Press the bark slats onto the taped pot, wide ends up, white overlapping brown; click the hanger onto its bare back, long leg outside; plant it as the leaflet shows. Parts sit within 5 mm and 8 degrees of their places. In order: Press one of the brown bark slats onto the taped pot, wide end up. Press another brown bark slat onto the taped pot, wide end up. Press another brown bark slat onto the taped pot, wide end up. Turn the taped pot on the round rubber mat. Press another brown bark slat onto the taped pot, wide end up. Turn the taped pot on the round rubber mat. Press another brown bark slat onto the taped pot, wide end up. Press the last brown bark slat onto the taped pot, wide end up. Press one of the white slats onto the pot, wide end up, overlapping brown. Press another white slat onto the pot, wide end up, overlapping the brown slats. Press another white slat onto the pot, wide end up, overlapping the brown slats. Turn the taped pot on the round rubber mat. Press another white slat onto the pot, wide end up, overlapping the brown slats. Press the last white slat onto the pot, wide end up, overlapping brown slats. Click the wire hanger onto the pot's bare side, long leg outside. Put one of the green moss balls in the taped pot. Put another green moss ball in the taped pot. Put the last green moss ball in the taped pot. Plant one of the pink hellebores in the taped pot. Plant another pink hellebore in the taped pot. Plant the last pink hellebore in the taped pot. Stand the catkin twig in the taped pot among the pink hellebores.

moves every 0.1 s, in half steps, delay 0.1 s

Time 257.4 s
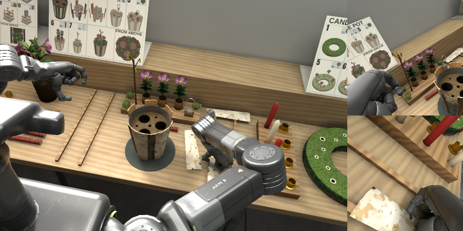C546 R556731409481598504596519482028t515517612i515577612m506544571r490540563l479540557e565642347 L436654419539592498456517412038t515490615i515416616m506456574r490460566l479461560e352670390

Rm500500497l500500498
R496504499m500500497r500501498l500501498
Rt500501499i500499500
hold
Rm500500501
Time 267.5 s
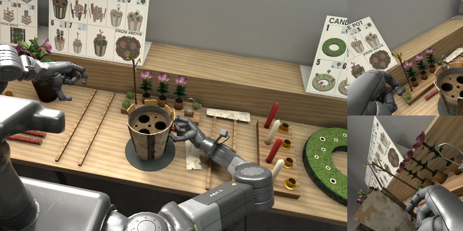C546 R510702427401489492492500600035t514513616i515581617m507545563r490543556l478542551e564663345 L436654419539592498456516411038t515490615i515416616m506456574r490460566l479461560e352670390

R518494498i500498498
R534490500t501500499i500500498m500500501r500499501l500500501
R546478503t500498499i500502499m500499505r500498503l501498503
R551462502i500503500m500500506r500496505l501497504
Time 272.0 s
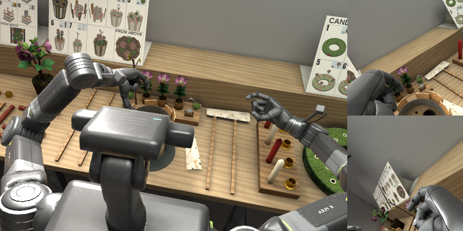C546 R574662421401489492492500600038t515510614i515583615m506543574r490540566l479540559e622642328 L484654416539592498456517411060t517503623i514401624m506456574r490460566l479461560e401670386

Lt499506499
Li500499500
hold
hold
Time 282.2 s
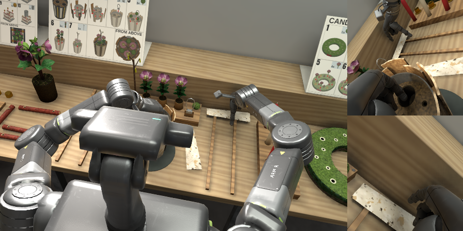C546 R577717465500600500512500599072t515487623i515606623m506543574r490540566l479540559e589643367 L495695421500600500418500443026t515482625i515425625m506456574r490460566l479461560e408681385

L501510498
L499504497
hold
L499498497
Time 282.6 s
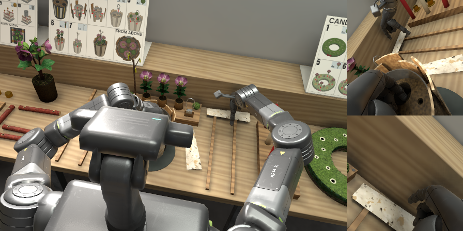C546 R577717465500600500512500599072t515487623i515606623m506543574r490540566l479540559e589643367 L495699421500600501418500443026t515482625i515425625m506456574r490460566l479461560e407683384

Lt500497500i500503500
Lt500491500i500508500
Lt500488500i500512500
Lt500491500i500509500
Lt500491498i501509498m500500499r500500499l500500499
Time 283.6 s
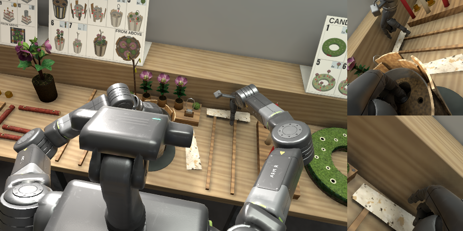C546 R577717465500600500512500599072t515487623i515606623m506543574r490540566l479540559e589643367 L494699422500600501418500443010t517471624i517435625m506456571r490460563l479461557e407683384

Lm500500497r500500497
Lm500500497r500500497l500500498
hold
Lm500500497r500499497l500500498
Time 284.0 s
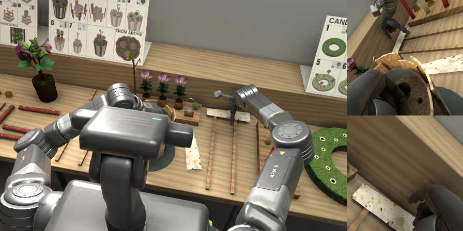C546 R577717465500600500512500599072t515487623i515606623m506543574r490540566l479540559e589643367 L494699421500600500418500443010t516471624i515435625m506456567r490460559l479460554e407683384

hold
Lm500500497l500499498
L501498498500502500500
L499498497500506500500m500499498r499499499
L499498497500510500500
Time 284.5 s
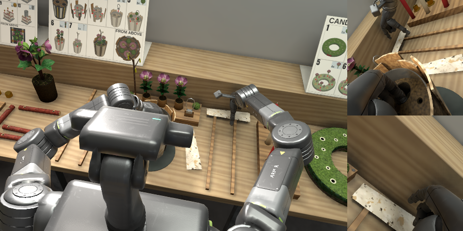C546 R577717465500600500512500599072t515487623i515606623m506543574r490540566l479540559e589643367 L494699421500600500417500444010t516471624i515435625m507456564r491459557l479459552e407683384

L497498497500518500500
L496496494500528500500r500498499l500499499
L494496493500534500500
L492496493500538500500
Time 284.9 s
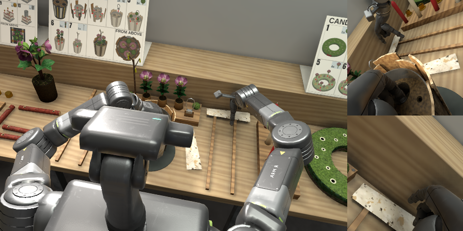C546 R577717465500600500512500599072t515487623i515606623m506543574r490540566l479540559e589643367 L494699421500600500411500454010t518470624i515434625m507455563r490458556l478459551e407683384

L492496493500540500500t499468486
L491496495500540500500
L491496495500540500500
L493496497500540500500t496468486
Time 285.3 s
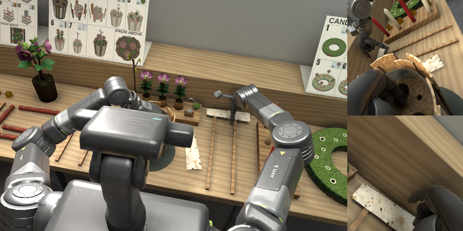C546 R577717465500600500512500599072t515487623i515606623m506543574r490540566l479540559e589643367 L493699420500600500402500479010t520470624i515435625m507455563r490457556l478458550e406681385

L493496497500540500500
L493498495500540500500t494468486i506534484
L493498495500540500500
L495496496500542500500
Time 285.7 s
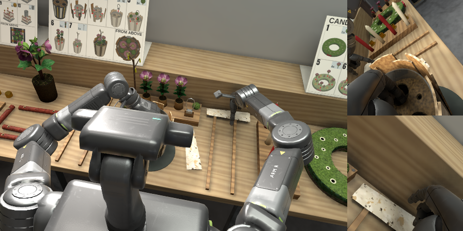C546 R577717465500600500512500599072t515487623i515606623m506543574r490540566l479540559e589643367 L492699420500600501400500506010t521470624i515435625m507455563r490457556l478458550e408680386

L494496498500542500500t492468486
L494498498500540500500
L493498497500540500500
L493496497500540500500
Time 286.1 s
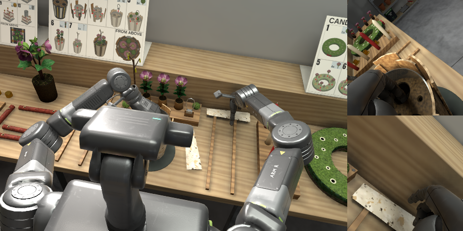C546 R577717465500600500512500599072t515487623i515606623m506543574r490540566l479540559e589643367 L491699420500600501406500533010t517470624i516434625m507455563r490457556l478458550e412679388

L494496500499540502500
L496496500499540502500
L496496500502540501500
L494496498500540500500e527478513
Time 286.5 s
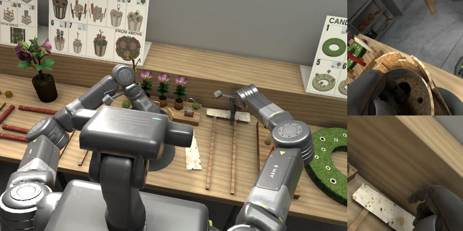C546 R577717465500600500512500599072t515487623i515606623m506543574r490540566l479540559e589643367 L489699420500600500418500557010t515470624i516434625m507455563r490457556l478458550e417676390

L494496500500540500500e524468516
L494496500500540500500e521462517
L496498500502538501500e520462516
L496496500501534503500t501468486e518462513
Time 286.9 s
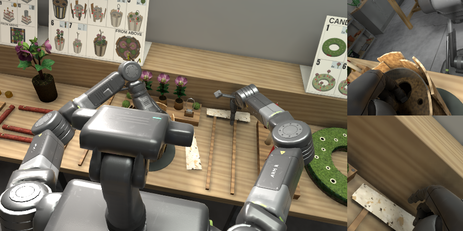C546 R577717465500600500512500599072t515487623i515606623m506543574r490540566l479540559e589643367 L489699420501600500436500577010t514470624i516434625m507455563r490457556l478458550e421671393

L496496500502526501500
L496496500500516500500e511480506
L498496499500508500500
hold
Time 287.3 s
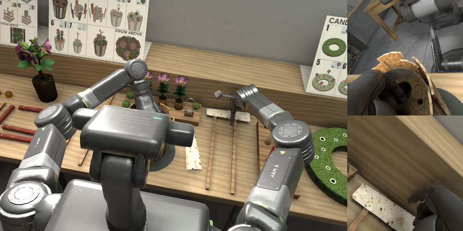C546 R577717465500600500512500599072t515487623i515606623m506543574r490540566l479540559e589643367 L488699421500600500451500587010t514470624i517434625m507455563r490457556l478458550e423666395

hold
hold
hold
hold
Lt502468486
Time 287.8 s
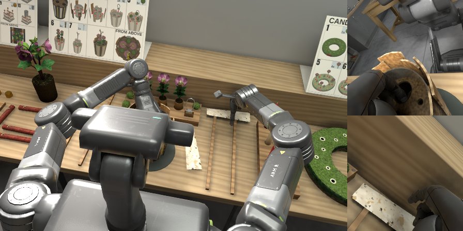C546 R577717465500600500512500599072t515487623i515606623m506543574r490540566l479540559e589643367 L488699421500600500452500588010t514470624i517435625m507455563r490457556l478458550e424665395

L500496496
hold
hold
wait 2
Lt503467486
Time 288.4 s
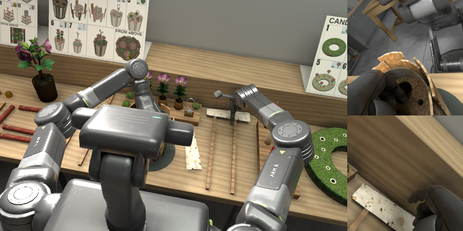C546 R577717465500600500512500599072t515487623i515606623m506543574r490540566l479540559e589643367 L488699421500600500452500588010t514471624i517435625m507455563r490457556l478458550e424665395

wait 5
Lt504467486
hold
hold
hold
hold
Lt505467486i504533485
hold
Lt505469488i504531486
Lt502484495i501516495
Lt500500499i501500500
Lt500501500i501499500
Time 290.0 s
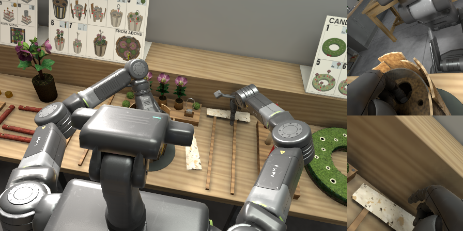C546 R577717465500600500512500599072t515487623i515606623m506543574r490540566l479540559e589643367 L488699421500600500453500588011t514472624i516435625m507455563r490457556l478458550e424665395

Lt500501500i501498500
Lt500501500i500498500
Lt500502500i500497500
Lt501509500i500492500m500501505r500501502l500501501
Lt501507500i499494500m500501506r500502506l501502505
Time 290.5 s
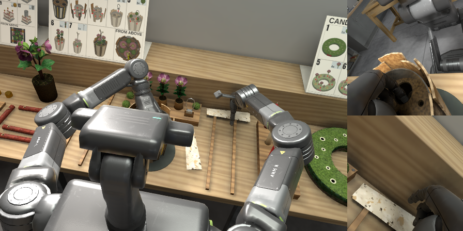C546 R577717465500600500512500599072t515487623i515606623m506543574r490540566l479540559e589643367 L488698421500600501453499588017t514475624i517431625m507455563r490457556l478458550e424665395

Lt501505500m500500507r500502504l501503505
Lt501500500i499500500m500500506r500501507l501502506
L499492497t500501500i499499500m500500505r500501505l500500503
L499486497r500501505l500500503e499484504
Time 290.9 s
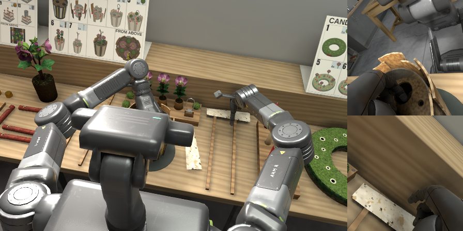C546 R577717465500600500512500599072t515487623i515606623m506543574r490540566l479540559e589643367 L488698421500600501453499588025t515481624i516426625m507456571r490459562l479461557e424665395

L499472497t500501500m500500502r500500502e495470507
L497458497r500500501l500500502e496458509
L497440497e495450507
L499426497e502446507
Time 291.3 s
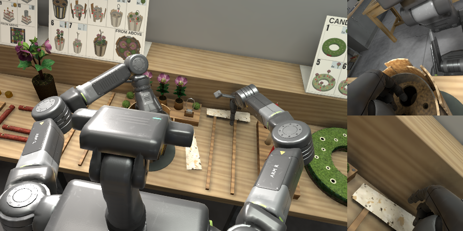C546 R577717465500600500512500599072t515487623i515606623m506543574r490540566l479540559e589643367 L488692421500600501453499588026t515482624i515425625m507456574r490460566l478461559e423660396

L494422498498496499500e500454504
L490424498496488499500
L477436498494476498500
L465452495491464496500
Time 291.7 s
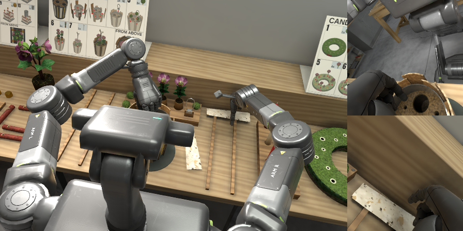C546 R577717465500600500512500599072t515487623i515606623m506543574r490540566l479540559e589643367 L487677421501600499448501585026t515482624i515425625m507456574r490460566l478461559e422651397

L454466497486452497500
L446472496484446496500
L439474496485442494500e410506468
L438476495485442494500e406504460
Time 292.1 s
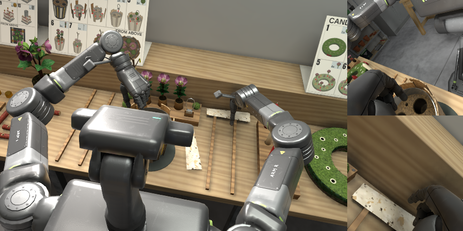C546 R577717465500600500512500599072t515487623i515606623m506543574r490540566l479540559e589643367 L478670420505599491423509563026t515482624i515425625m507456574r490460566l478461559e409650394

L439478496485442494500e417506460
L441478497486442497500e420512452
L445480498487442495500
L447482499487440495500
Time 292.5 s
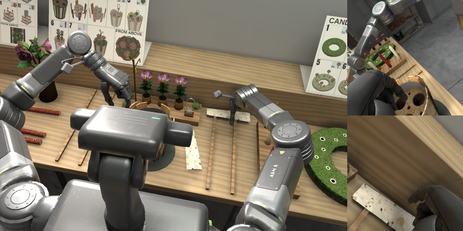C546 R576717465500600500512500599072t515487623i515606623m506543574r490540566l479540559e589643367 L466666419513598485405516525026t515482624i515425625m507456574r490460566l478461559e391652385

L451484499489440494500
L454484497489442494500
L456484498489442494500
L458482499489442494500
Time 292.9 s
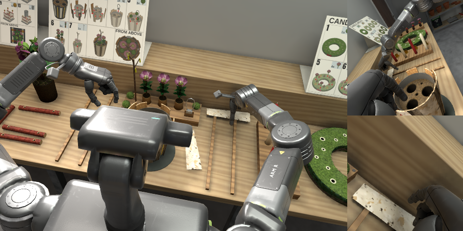C546 R576717465500600500512500599072t515487623i515606623m506543574r490540566l479540559e589643367 L456663419524596485404521483026t515482624i515425625m507456574r490460566l478461559e377652373

L458480497491442495500
L459478495489440496500
L457476494489440496500
L455474494489440496500
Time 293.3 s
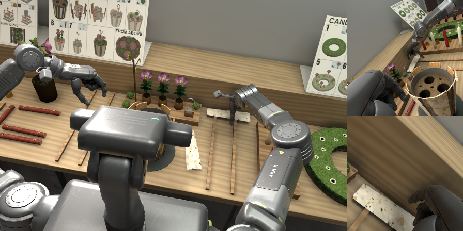C546 R576717465500600500512500599072t515487623i515606623m506543574r490540566l479540559e589643367 L448659419533594489420521444026t515482624i515425625m507456574r490460566l478461559e366650360

L456474492489444496500
L459474491491450496500
L468476494493460497500
L478482496494472500500
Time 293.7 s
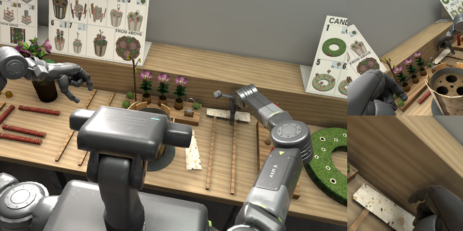C546 R576716465500600500512500599072t515487623i515606623m506543574r490540566l479540559e589643367 L439655419538592496447519417026t515482624i515425625m507456574r490460566l478461559e360646348

L489490496496484500500
hold
L501496496500498500500
hold
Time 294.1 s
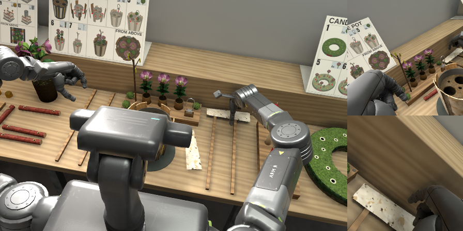C546 R576717465500600500512500599072t515487623i515606623m506543574r490540566l479540559e588644368 L437653418539592498456516412026t515482624i515425625m507456574r490460566l478461559e359646346

hold
L501498498
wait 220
R501504496
R503514497
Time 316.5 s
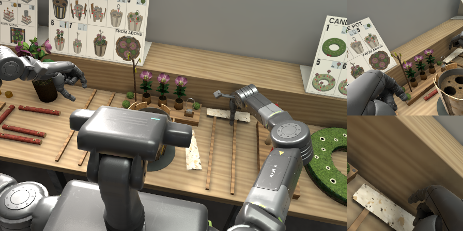C546 R576717465500600500512500599072t515487623i515606623m506543574r490540566l479540559e589644367 L437653419539592498456517412026t515482624i515425625m507456574r490460566l478461559e359645346

R503526497
R503532497
R503534497
R503528497500502500500
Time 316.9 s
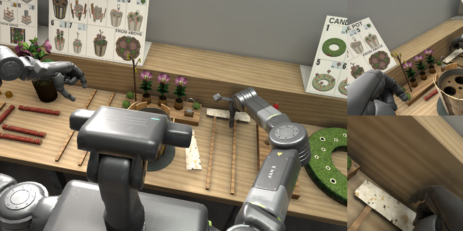C546 R577721465500600500511500599072t515487623i515606623m506543574r490540566l479540559e588646368 L437653419539592498456517412026t515482624i515425625m507456574r490460566l478461559e359645346

R501522496
R501512498500500500500
R501506496
R501500492
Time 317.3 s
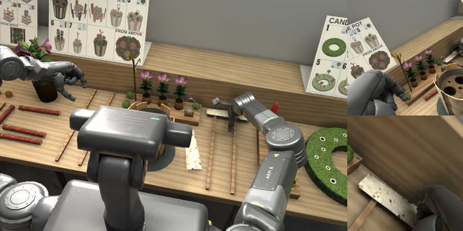C546 R577726465500600500512500599072t515487623i515606623m506543574r490540566l479540559e587649368 L437653419539592498456517412026t515482624i515425625m507456574r490460566l478461559e359645346

R501500485
R501500481i501498501
R500500478
R498500476i501496502
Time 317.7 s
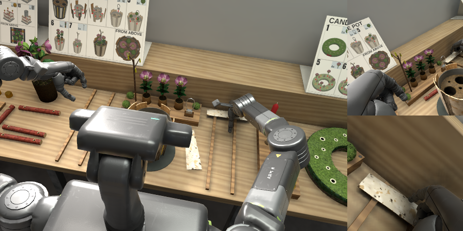C546 R577726463500600500512499599073t515487623i515608622m506543574r490540566l479540559e589648367 L437653419539592498456517412026t515482624i515425625m507456574r490460566l478461559e359645346

R498498476
R499498474
R498498476
R498500478
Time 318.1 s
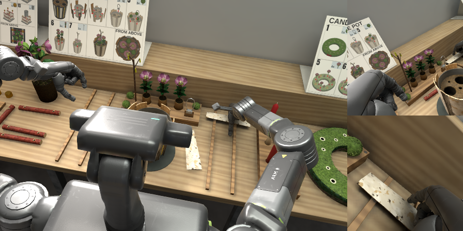C546 R576727459500600500512500599072t515488623i516605624m506543574r490540566l479540559e592645365 L437653419539592498456517412026t515482624i515425625m507456574r490460566l478461559e359645346

R498498484i500501500e514506490
R499496491
R502488494
R502478501
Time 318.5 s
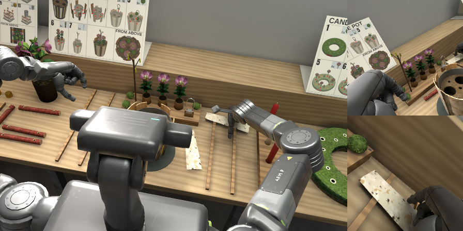C546 R576727456500600500512500599071t515488623i516604624m506543574r490540566l479540559e595645363 L437653419539592498456516412026t515482624i515425625m507456574r490460566l478461559e359646346

R502462505
R503452510
R503452510
R503462510
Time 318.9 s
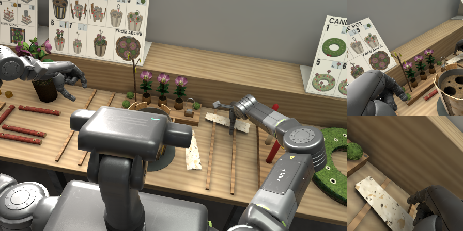C546 R576720457500600500512500599071t515488623i516604624m506543574r490540566l479540559e595642363 L437653419539592498456517412026t515482624i515425625m507456574r490460566l478461559e359646346

R502476505
hold
hold
hold
